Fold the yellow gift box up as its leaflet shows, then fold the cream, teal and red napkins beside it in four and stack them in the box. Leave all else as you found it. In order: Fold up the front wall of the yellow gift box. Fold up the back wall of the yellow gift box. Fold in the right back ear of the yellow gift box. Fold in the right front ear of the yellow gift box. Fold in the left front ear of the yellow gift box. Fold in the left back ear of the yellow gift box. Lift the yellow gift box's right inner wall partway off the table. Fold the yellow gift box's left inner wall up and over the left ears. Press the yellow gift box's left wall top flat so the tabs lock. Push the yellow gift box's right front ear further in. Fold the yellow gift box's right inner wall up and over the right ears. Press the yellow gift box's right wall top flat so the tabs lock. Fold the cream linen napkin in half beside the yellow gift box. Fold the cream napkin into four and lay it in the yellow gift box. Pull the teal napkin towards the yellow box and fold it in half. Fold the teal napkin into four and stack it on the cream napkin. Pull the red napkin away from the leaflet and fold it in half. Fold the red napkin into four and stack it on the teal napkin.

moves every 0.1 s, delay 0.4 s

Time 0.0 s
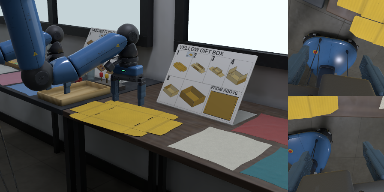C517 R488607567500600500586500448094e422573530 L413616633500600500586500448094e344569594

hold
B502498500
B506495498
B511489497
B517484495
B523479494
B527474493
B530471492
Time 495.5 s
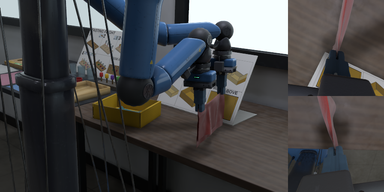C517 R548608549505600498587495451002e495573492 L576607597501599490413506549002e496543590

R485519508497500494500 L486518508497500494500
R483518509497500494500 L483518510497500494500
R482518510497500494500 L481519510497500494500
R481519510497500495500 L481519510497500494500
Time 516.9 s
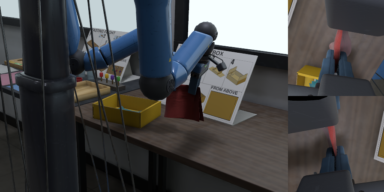C517 R547603586488596525548484586006e511574511 L530603595528596502451516414010e439574581

R479499541501500500500 L479499541502500499500
R479500542502500499500 L479500542
R479500543 L479500542
R479499542 L479500542
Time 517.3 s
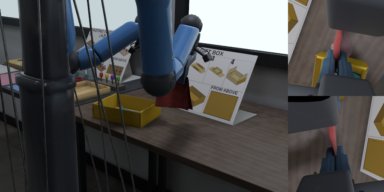C517 R537597604492595532547476585006e512573518 L521597613532594509452524416010e434574582

R480500542 L480501542
R480501542 L480502542501499500500
R480502540501500500500 L481503541
R481505538502500500500 L481505538502500500500
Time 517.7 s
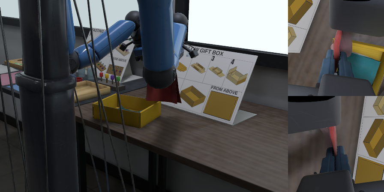C517 R527597623494594533547474584006e513571531 L511597632533594510452526416010e433574583

R482509534 L482508534
R483512529 L483512529
R485515521501500499500 L485515521502500499500
R487517513502500499500 L486517513
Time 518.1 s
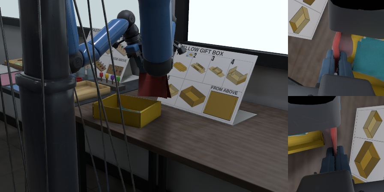C517 R519597639493594533547474584006e512565546 L504598648533594510453526416010e435574588

R489517502503500499500 L488516503502499499500
R490515493503500499500 L489514493503499499500
R490512485502500499500 L489512485503500499500
R489510480502500499500 L488510480503500499500
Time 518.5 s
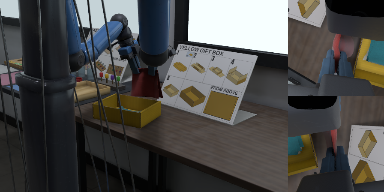C517 R511603655494594535547472584006e510560555 L495603664534593512452528417010e436573591

R488510477503500499500 L487510477
R486510475502500499500 L487510475502500499500
R486511475501500499500 L487511475
R487512476 L487512476
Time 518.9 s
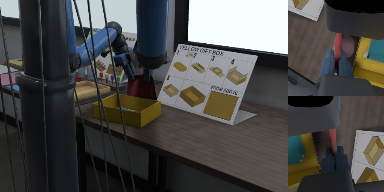C517 R506610653496593538547469583006e508562551 L490610662536592515453532418010e431574585

R487513476 L487513476
R487514476 L487513476
R488514477499500501500 L487514477499500500500
R488514478498500501500 L488514479498500501500
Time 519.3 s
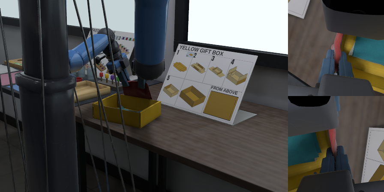C517 R500614642497591540546465582006e505568539 L484615651537591518454535418010e424574572

R489514480497500502500 L489514480497500502500
R490515482496500502500 L490514481496500502500
R491514484495500503500 L491514484495500503500
R492513486494500503500 L492513486494500503500
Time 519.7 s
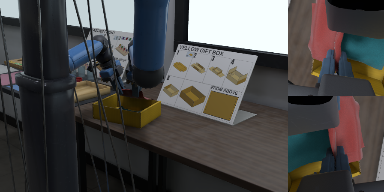C517 R494621632497592540546466582006e505571529 L478621641537591517454534418010e418572561

R494512489495500503500 L493512488495500503500
R495511491496500503500 L495511491496500503500
R496508493496500502500 L497508493496500502500
R497506495496500502500 L497506496496500502500
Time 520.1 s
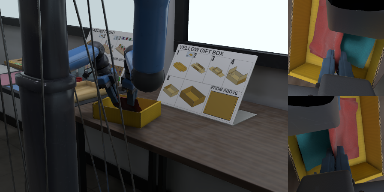C517 R490626624495593536547471583006e504573524 L474626633534593513453529417010e415570555

R499503498 L498503498
R500501500
L500500500
hold
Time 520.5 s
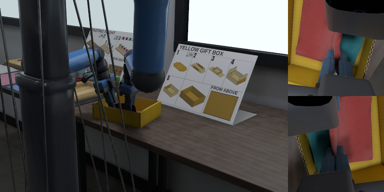C517 R487632619490595528548480585006e504573524 L471632628530595506452520415010e415570555

R500499500500500500516 L500500500500500500512
hold
hold
hold
hold
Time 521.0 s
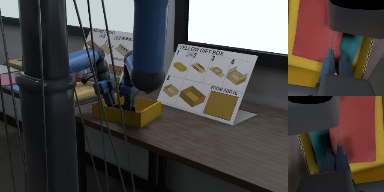C517 R487633619489596526549482586006e504573524 L471633628529596504452518414010e415570556

hold
L500499499
R499498498498500501500 L499498498498500501500
R498496496496500502500 L498496497496500502500
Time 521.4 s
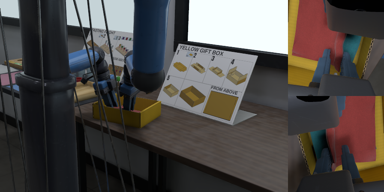C517 R487633619489596526549482586022e504573524 L471633628529596504452518414022e415570556

R498493495495500502500 L497493496495500503500
R497491495495500503500 L497491495495500503500
R497489495495500503500 L498489495495500503500
R498487495496500502500 L498487495496500502500
R498484497497500501500 L498483497498500501500
